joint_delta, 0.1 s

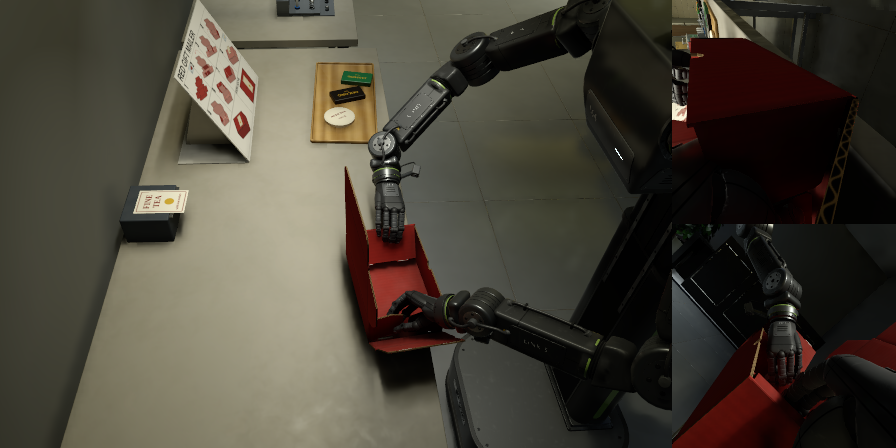R joints 43 40 -79 72 -36 47 67, 456 -93 58, 7 48 -87, -6 87 48, 27, tips 13 20 104, 18 59 105, 4 60 105, -11 59 102, -23 57 92. L joints 6 35 -44 98 18 -25 -52, 475 125 26, 73 16 -67, -14 99 9, 0, tips 14 -34 103, 18 -44 105, 3 -42 105, -10 -41 101, -23 -40 91. Torso joints 821. Base. Camera 643 766 991, -5 -69 -72, -100 6 1

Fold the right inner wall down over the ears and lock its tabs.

R562491404534403402618504t500498500i500502500m500502500r500500500l500502500 L497499500485496523496500t505462473i498522487m502510495r501503499l500500500 B500500500
